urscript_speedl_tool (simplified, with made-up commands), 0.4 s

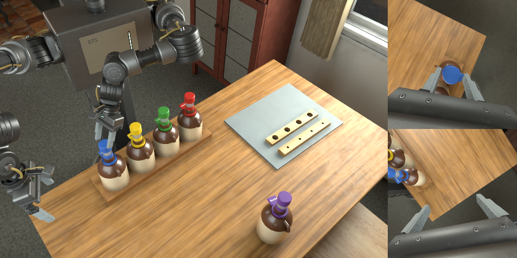R -405 844 463, 24 97 7, 28 0 -96, 110. L -320 941 751, -26 91 -33, -78 0 62, 52. Base. Camera 1234, 0 76 65, 100 0 0

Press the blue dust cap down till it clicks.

right: speedl(in_tool([0.000, 0.000, 0.000, 0.00, 0.00, 0.00]), a=5)
right: rq_move(0)
left: speedl(in_tool([0.010, 0.000, -0.001, 0.00, 0.00, 0.00]), a=5)
left: rq_move(135)
set_base([0.000, 0.000, 0.000])
